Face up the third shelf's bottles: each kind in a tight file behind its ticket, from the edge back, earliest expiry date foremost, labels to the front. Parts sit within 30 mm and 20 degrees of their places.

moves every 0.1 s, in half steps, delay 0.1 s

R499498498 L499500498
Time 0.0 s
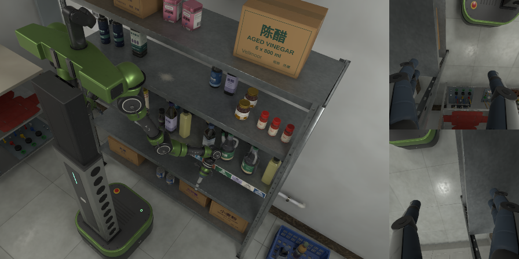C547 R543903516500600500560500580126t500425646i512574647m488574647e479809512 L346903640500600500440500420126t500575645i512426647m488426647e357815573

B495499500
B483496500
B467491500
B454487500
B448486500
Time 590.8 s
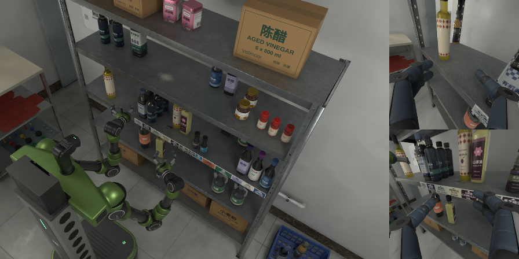C547 R483858530501508600600500499071t500456645i512543647m488543647e467931460 L409836604471520594596500529079t500549646i512452647m488452647e394910539

L459488568499480498500
R499500498 L444494600
R497498499 L438498616500496500500
L439498621
L442498614
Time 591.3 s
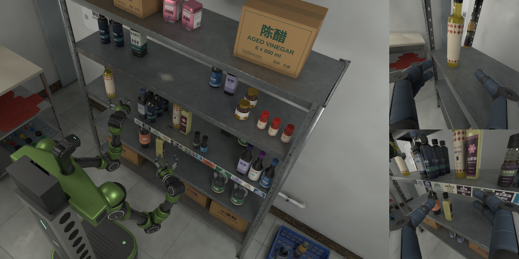C547 R485860527503508600600500497071t500456645i512543647m488543647e466932457 L399834621457521588590500543079t500549646i512452647m488452647e389905552

L452498590
L466500564
L482500534
hold
L495498503
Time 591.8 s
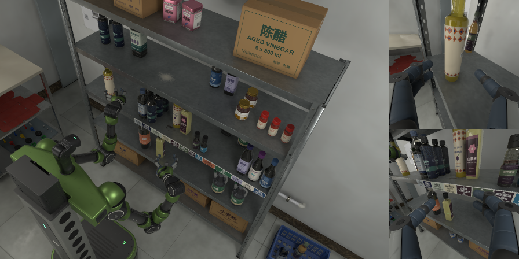C547 R485860527503508600600500497071t500456645i512543647m488543647e466932457 L392834637458521588590500543079t500549646i512452647m488452647e382904560

hold
hold
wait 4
R497500499 L497500499
R496500501 L496500501
hold
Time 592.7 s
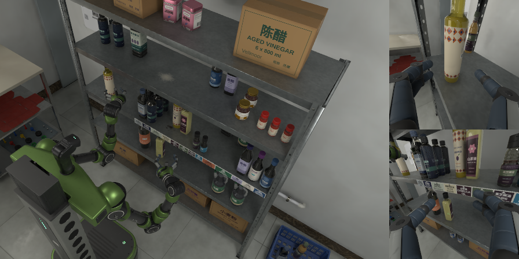C547 R485860527503508600600500497071t500456645i512543647m488543647e466932457 L392834637458521588590500543079t500549646i512452647m488452647e382904561

hold
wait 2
L494500506
L490500514
L481500529
L476498543
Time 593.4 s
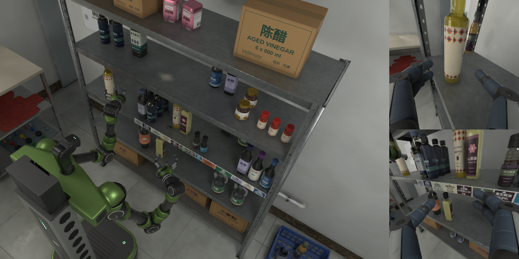C547 R485860527503508600600500497071t500456645i512543647m488543647e466932457 L391834638458521588590500543079t500549646i512452647m488452647e381904561

L471498553
L470498556
L470498552
L474498547
L477498542
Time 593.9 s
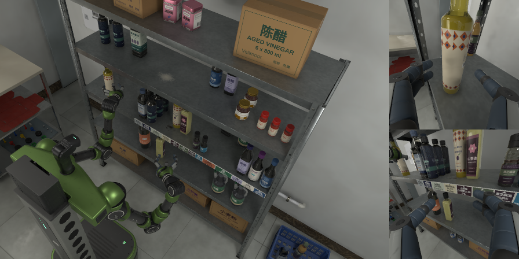C547 R485860527503508600600500497071t500456645i512543647m488543647e466932457 L386834649458521588590500543079t500549646i512452647m488452647e376903567

L478498539
L480498535
L481498532
L485498524
L490498517
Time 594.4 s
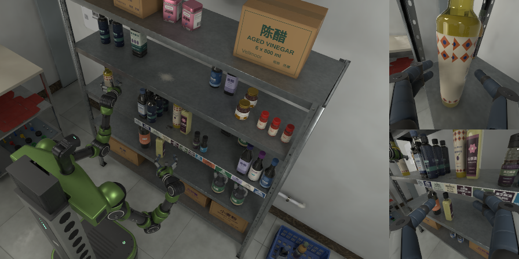C547 R485860527503508600600500497071t500456645i512543647m488543647e466932457 L382834658458521588590500543079t500549646i512452647m488452647e371901571

hold
L497500502
hold
Lt500496500i500505500m500505500
hold
Lt500496500i500505500m500505500
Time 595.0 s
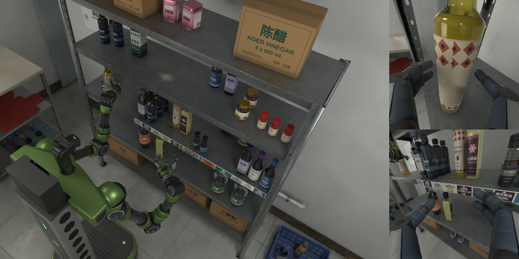C547 R485860527503508600600500497071t500456645i512543647m488543647e466932457 L380834660458521588590500543078t500548646i512453647m488453647e370901572

Lt500496500i500505500m500505500
Lt500496500i500505500m500505500
Lt500495500i500505500m500505500
Lt500495500i500505500m500505500
Lt500495500i500505500m500505500
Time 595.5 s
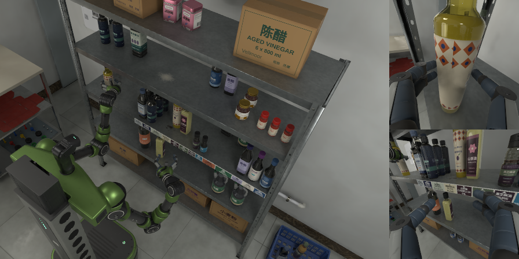C547 R485860527503508600600500497071t500456645i512543647m488543647e466932457 L380834660458521588590500543064t500542646i512461647m488460647e370901572

Lt500495500i500505500m500505500
Lt500495500i500501500m500505500
L499498498t500499500m500501500
Lt500484496i500512498m500511498
Lt500470490i500525494m500523494
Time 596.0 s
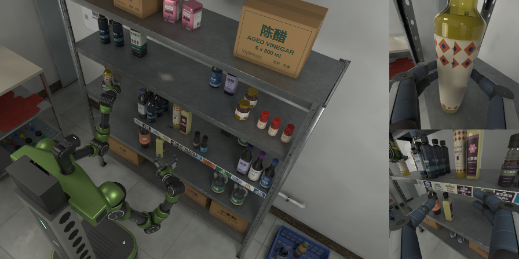C547 R485860527503508600600500497071t500456645i512543647m488543647e466932457 L380834660458521588590500543056t500537646i512463647m488464647e370901572

Lt500460483i500533490m500533490
L498496497
R499498498 L496492498t500462484i500535489m500534489
L496488498
L497486499502498499500
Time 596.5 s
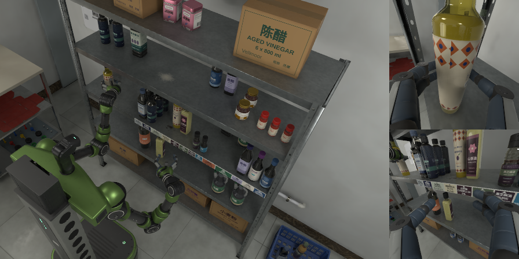C547 R485860527503508600600500497071t500456645i512543647m488543647e466932457 L380834660458521588590500543052t500533644i512464646m488465646e370900572

L498484497
hold
L499490496500500500500
hold
L499492496
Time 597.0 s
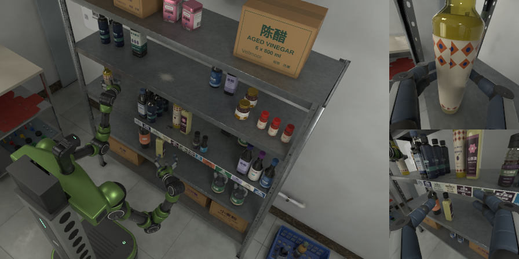C547 R485860527503508600600500497071t500456645i512543647m488543647e466932457 L380833660457521588590500544052t500533644i512464646m488465646e371899572

hold
hold
R496488501500494500500t500494500i500505500m500506500 L504494488
R491476504500488500500 L509494477
R482454510502478499500i500505500 L518494459
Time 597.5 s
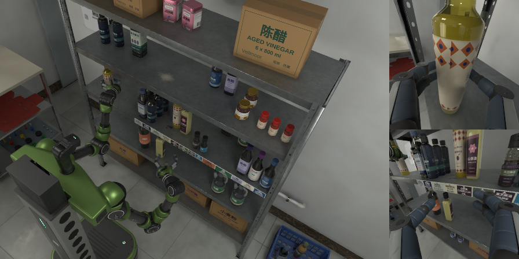C547 R485859527503508600600500497072t500455645i512544647m488544647e466932457 L380832660457521588590500544052t500533644i512464646m488465646e371899572

R477436516504468499500 L526494439
R472420519506460501500 L536496420
R470412523506454501500 L543494403
R467408522506454501500 L550494392
R465406523506454501500 L555494381
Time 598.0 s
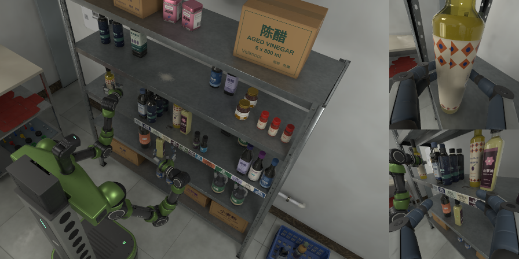C547 R480846531480506598598500520082t500450645i512549647m488549647e478922466 L386832647457521588590500543052t500533644i512464646m488465646e377901567

R465406523506454501500 L558494374
R466408525506454501500 L558496372
R466410525505454504500 L558494372
R468416524505458504500 L559496376500500500500
R473432518504468502500 L554494387500506500500
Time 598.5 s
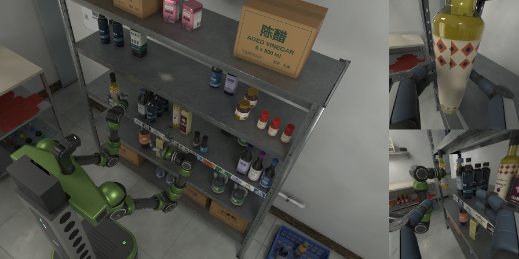C547 R472827536448503585585500552082t500450645i512549647m488549647e488905481 L399832622458521588590500543052t500533644i512464646m488465646e391904552

R482452512503478501500 L548494400500514500500
R489474505503488501500 L540494423500526500500
R492488503 L531494443500536500500
L526496456500544500500
R496498501500500500500 L523494463500546500500
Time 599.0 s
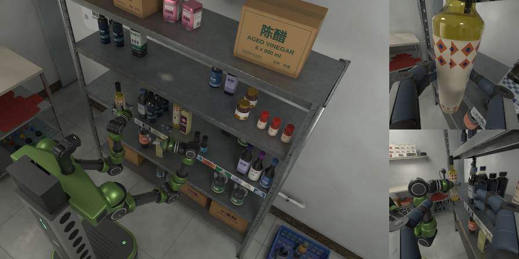C547 R469817539434500575575500566082t500450645i512549647m488549647e490895488 L410832602469521593595500532052t500533644i512464646m488465646e399905538

L524494464500548500500
L523494465500548500500
L523494465500548500500
L521494467500548500500
L523494465500548500500
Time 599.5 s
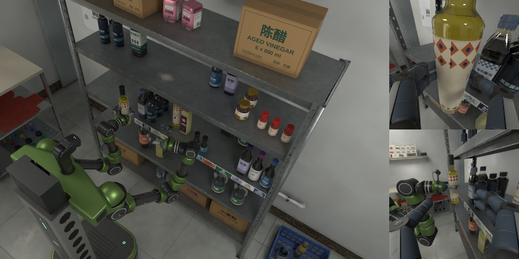C547 R469817539434500575575500566082t500450645i512549647m488549647e490895489 L416831594503521598600500497052t500533644i512464646m488465646e397905540

L524494467500548500500t500463486m500535489
L524494467500548500500
L522494468500548500500
L522494468500548500500
L522494468500548500500
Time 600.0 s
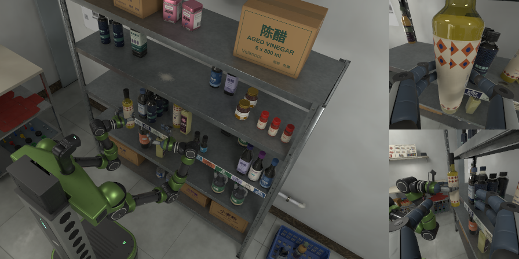C547 R469817539434500575575500566082t500450645i512549647m488549647e490895489 L423831587536521591593500463052t500533644i512464646m488465646e393905548

L522494468499548498500
L523494470499548498500
L523494470499548498500
L524494472500548500500
L526494470500548500500
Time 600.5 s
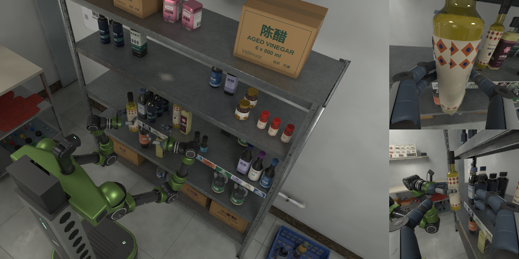C547 R469817539434500575575500566082t500450645i512549647m488549647e490895488 L429831580565521573574500433052t500533644i512464646m488465646e385904557

L526494470499548498500
L526494470499548498500
L524494472499548498500
L524494472500548500500
L526494470500548500500
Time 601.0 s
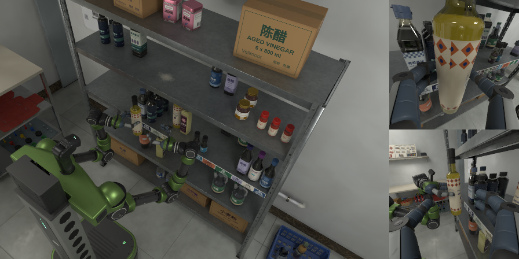C547 R469817539434500575575500566082t500450645i512549647m488549647e490895489 L436830573587521545547500411052t500533644i512464646m488465646e379904563

L526494470500548500500
R498498497 L526494470500548500500
L527492472501548497500
L529492471501548497500
L529494471499548498500
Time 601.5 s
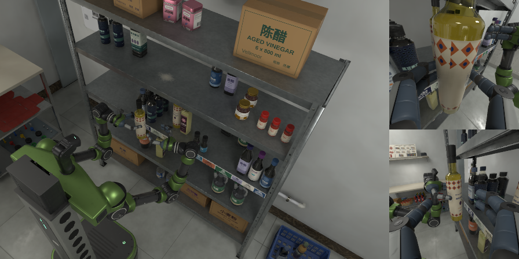C547 R469817539434500575575500566082t500450645i512549647m488549647e490895488 L443830566597521509509500400052t500533644i512464646m488465646e377902566

L529494471500548500500
L526494470500546500500
L524494472502542499500
L519494478500532500500
L512496485500522500500
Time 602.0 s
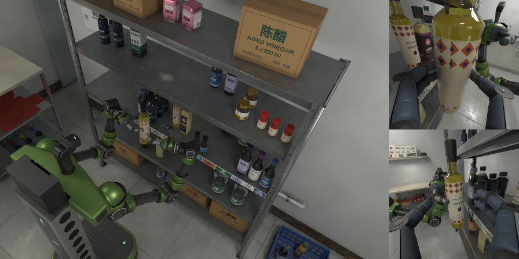C547 R469817539434500575575500566082t500450645i512549647m488549647e490895488 L449830560595521478478500402052t500533644i512464646m488465646e381899566

L506494491500512500500
L501496494500506500500
hold
hold
hold
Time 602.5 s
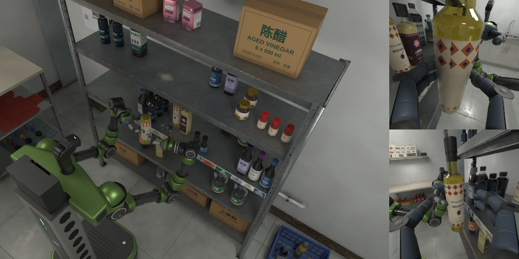C547 R469817539434500575575500566082t500450645i512549647m488549647e490895488 L451830558593521468468499405052t500533644i512464646m488465646e383897566

R490498507
R483496514
R470496527
R461496538
R455496545
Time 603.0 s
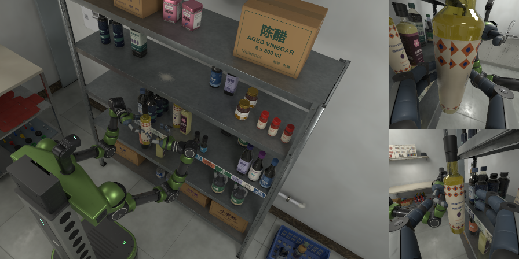C547 R467817541434500575575500566082t500450645i512549647m488549647e489895490 L451830558593521468468499405052t500533644i512464646m488465646e383897566

R455496545
R459496540
R463496535
R466498532
R469498528
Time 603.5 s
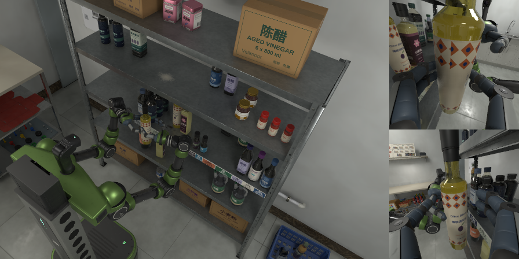C547 R458817551434500575575500566082t500450645i512549647m488549647e483895497 L451830558593521469468499405052t500533644i512464646m488465646e383897566

R475498524
R481498515
R488498508
hold
hold
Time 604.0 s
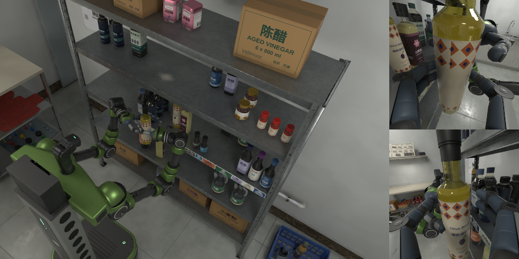C547 R454817556434500575575500566082t500450645i512549647m488549647e480895500 L451830558593521469468499405052t500533644i512464646m488465646e383897566

Rt500505500i500496500m500496500
Rt500506500i500495500m500495500
hold
Rt500506500i500495500m500495500
Rt500505500i500495500m500495500
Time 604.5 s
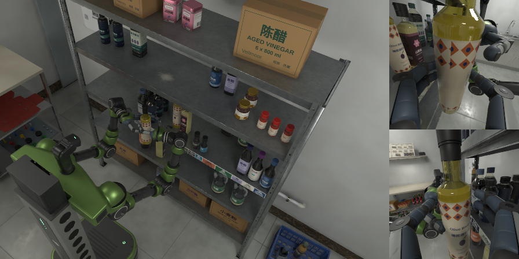C547 R454817556434500575575500566072t500455645i512545647m488545647e480895501 L451830558593521469468499405052t500533644i512464646m488465646e383897566

Rt500505500i500495500m500495500
Rt500505500i500495500m500495500
Rt500505500i500495500m500495500
Rt500505500i500495500m500495500
Rt500505500i500495500m500495500
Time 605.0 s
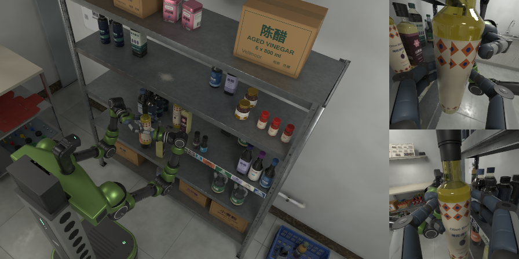C547 R454817556434500575575500566057t500463645i512538647m488537647e480895501 L451830558593521468468499405052t500533644i512464646m488465646e383897566

Rt500505500i500499500m500495500
Rt500514497i500489498m500489498
Rt500529491i500477495m500477495
Rt500539483i500467490m500468490 Lt500464487i500535488m500535488
Rt500538484m500468490
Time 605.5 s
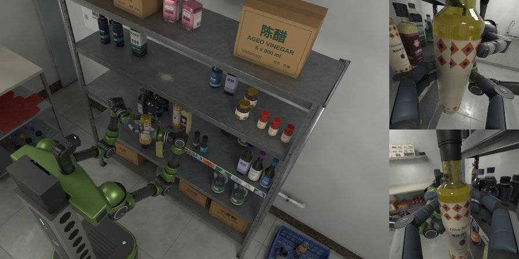C547 R454817556434500575575500566052t500467644i512536646m488536647e480895501 L451830558593521469468499405052t500533644i512464646m488465646e383897566

Rt500538484i500466490m500466490
hold
hold
L496498498t500481495i500519496m500518496
Lt500499500i500501500m500501500
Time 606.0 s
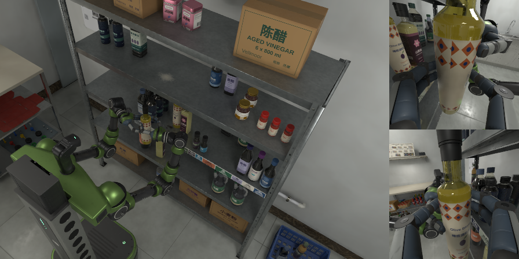C547 R454817556434500575575500566052t500467644i512536646m488536647e480895501 L451830558593521469468499405052t500533645i512464646m488465646e383897566

Lt500501500i500499500m500499500
Lt500502500i500497500m500497500
Lt500503500i500497500m500497500
Lt500509500i500493500m500493500
L499500498500502500500t500510500i500492500m500492500
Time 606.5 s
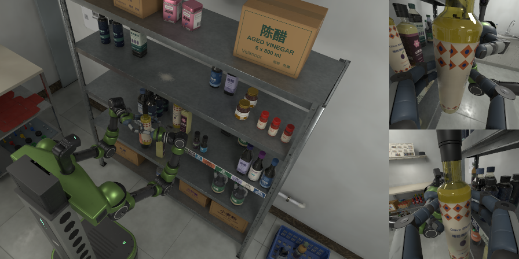C547 R454817556434501575575500566052t500467644i512536646m488536647e480895500 L451829558593521468468499405059t500537645i512461647m488461646e383897566

Lt500508501i500495500m500495500
hold
hold
L493498500
L483498504
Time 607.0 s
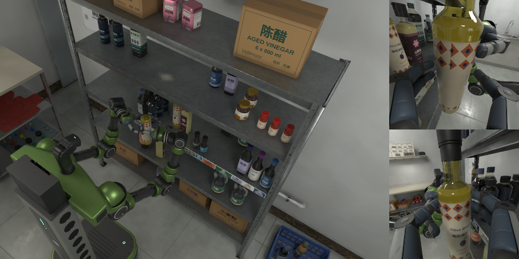C547 R454817556434500575575500566052t500467644i512536646m488536647e480895500 L451830558592521468467499406075t500547646i512455647m488455647e383897566

L465498509
L446498517
L429502524502498499500
L418508529501494497500
R497496499500502500500 L409520537501486497500
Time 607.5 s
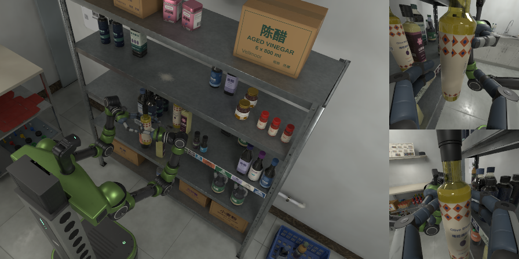C547 R454817556434500575575500566052t500467644i512536646m488536647e480895500 L442830561593521468468500405075t500547646i512455647m488455647e378898569

R500496500500508500500 L402534544499476496500
R501496502500518500500 L397548550499466496500
R502498503500530500500 L393558555500458493500
R505498504502538499500 L392562558500454493500
R508498504502544499500 L393564560500454493500
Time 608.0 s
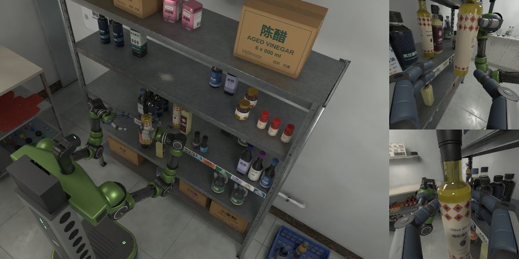C547 R454817557443501582582500557052t500467644i512536646m488536647e480897499 L421839572598517489489500401075t500547646i512455647m488455647e360909570

R509498506503546501500 L393564560500454493500
R509498506501548502500 L395564559502454492500
R507498507501548502500 L397564558502454492500
R507498507500548500500 L401562557503454493500
R507498507502548499500 L413554549501460494500
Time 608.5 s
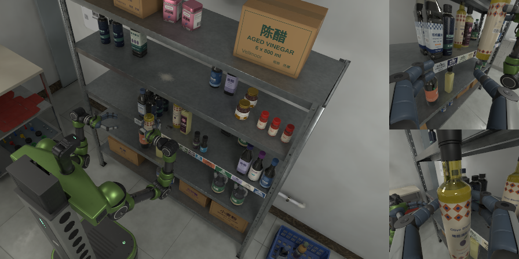C547 R458818559478501598598500522052t500467644i512536646m488536647e477902498 L396854587596510526527500404075t500547646i512455647m488455647e335927556

R508496509502548499500 L434540538502470496500
R508498509500548500500 L457524522502482499500
R508498509500548500500 L480512509502490499500
R508498509500548500500
R507498507502548499500 L499500498
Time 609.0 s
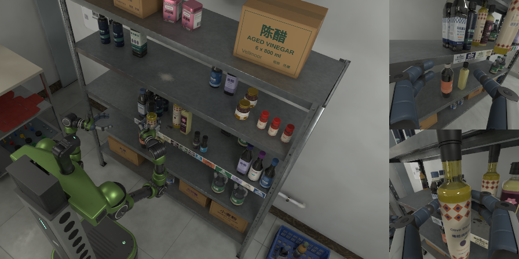C547 R460818562510501600600500490052t500467644i512536646m488536647e471903501 L387860593591508540540501408075t500546646i512455647m488455647e330932549

R507496507502548499500
R507498510502548499500
R508498512500548500500
R508498512500548500500
R508498512500548500500
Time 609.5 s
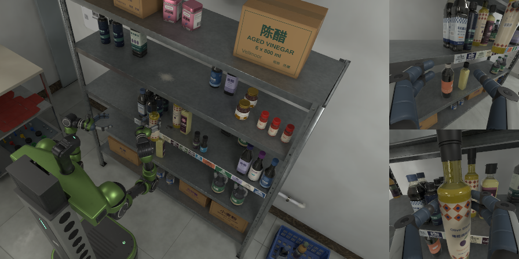C547 R463819565547501588588500453052t500467644i512536646m488536647e455904511 L387860593591508541541501409075t500546646i512455647m488455647e330932549

R508496512502548499500
R508498512502548499500
R509498510502546499500
R508498509500540500500
R506498506500532500500
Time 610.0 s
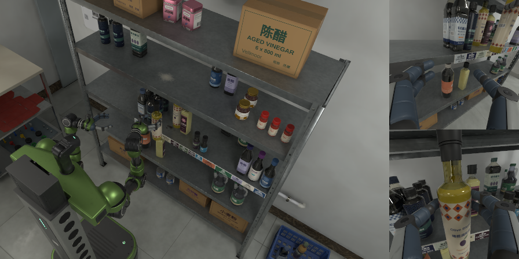C547 R466819567572500570570500428052t500467644i512536646m488536647e440905516 L387860593591508540541500409075t500546646i512455647m488455647e330932549

R502496503499520498500
hold
R501494497502504499500
hold
hold
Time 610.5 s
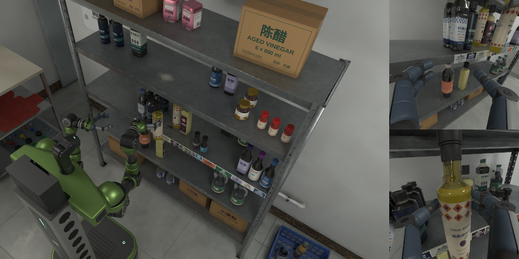C547 R467819568580500561561499420052t500467644i512536646m488536647e432905517 L387860593591508540541500409075t500546646i512455647m488455647e330932549

hold
hold
hold
L502496496
hold
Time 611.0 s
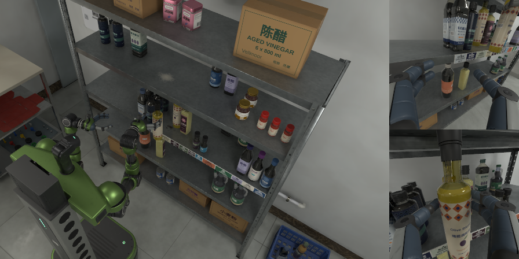C547 R466819568580500561561500420052t500467644i512536646m488536647e432905517 L387860593591508540541500409075t500546646i512455647m488455647e330932549

hold
hold
R508496502
R517496508
R533496521
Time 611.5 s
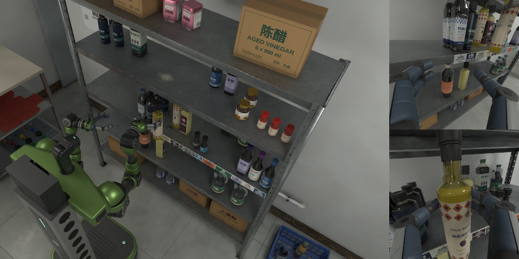C547 R467819568580500561561500420052t500467644i512536646m488536646e432905517 L387860593591508540541500409075t500546646i512455647m488455647e330932549

R547496531
R557494539
R560494539
R556494537
R552496535
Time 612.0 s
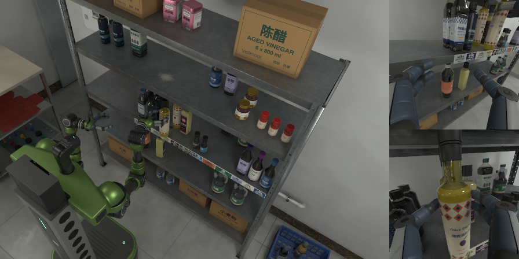C547 R478819576580500560560500420052t500467644i512536646m488536647e440904516 L387860593591508540541500409075t500546646i512455647m488455647e330932549

R546496529
R540500526
R528502517
R518504509
R508504502
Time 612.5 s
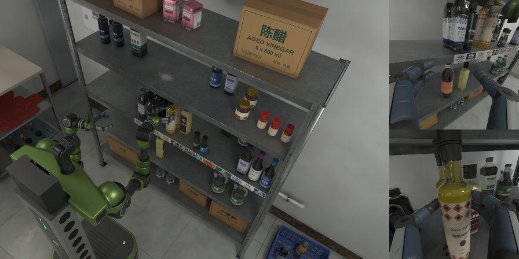C547 R487820583580500560560500420052t500467644i512536646m488536647e446903515 L387860593591508540541500409075t500546646i512455647m488455647e330932549

hold
hold
Rt500529491i500473493m500474493
Rt500510498i500491499m500491499
R501496497t500499500i500501500m500501500
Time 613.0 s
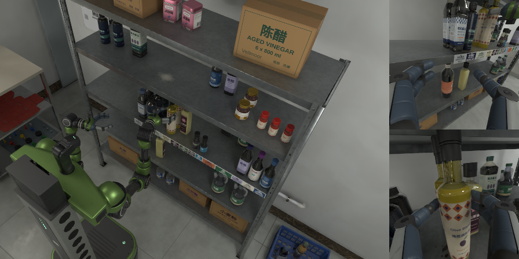C547 R487821583580500561561500420052t500467644i512536647m488536647e447904514 L387860593591508540541501409075t500546646i512455647m488455647e330932549

Rt500498500i500502500m500502500
Rt500498500i500503500m500503500
Rt500497500i500504500m500504500
Rt500489500i500509500m500509500
Rt500487501i500507500m500507500
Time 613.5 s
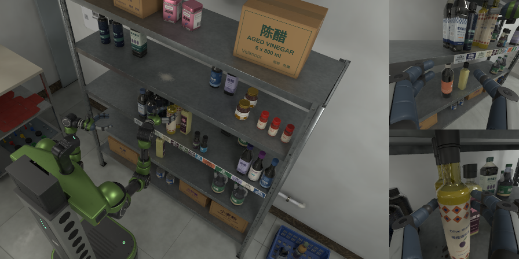C547 R487820583580500561561500420061t500462644i512540647m488540647e447904514 L387860593591508540541501409075t500546646i512455647m488455647e330932549

R501500497t500490501
Rt500497501
hold
hold
hold
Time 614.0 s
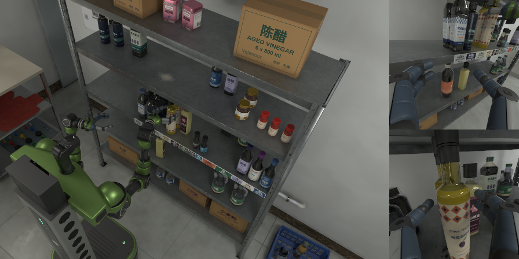C547 R487821583580500561561500420076t500452646i512546647m488545647e447904514 L387860593591508540541500409075t500546646i512455647m488455647e330932549

hold
hold
R502498496
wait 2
R493498490
R483498482
R464498469
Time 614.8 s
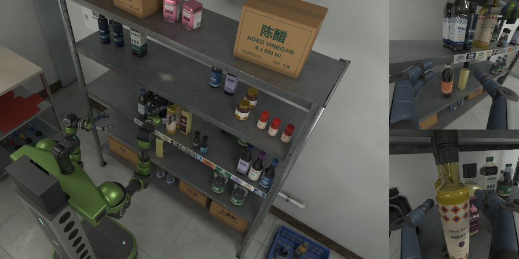C547 R487820582580500561561500420076t500453646i512546647m488545647e447904514 L387860593591508540541501409075t500546646i512455647m488455647e330932549

R450498459
R439498449
R435500447
R446500442
R466500439501498502500
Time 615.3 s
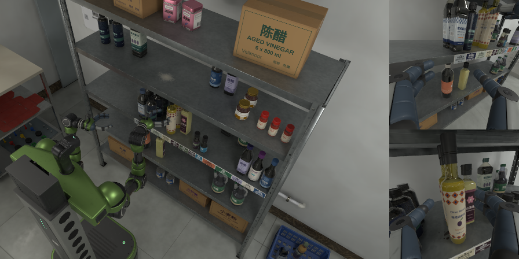C547 R474821573579500561561500421076t500453646i512546647m488546647e439906515 L387860593591508540541501409075t500546646i512455647m488455647e330932549

R508498430501496502500
R550500423500494500500t500496500i500505500m500505500
R587500417500494500500t500488500i500513500m500513500
R606502414498492501500i500512500
R612502412498492501500
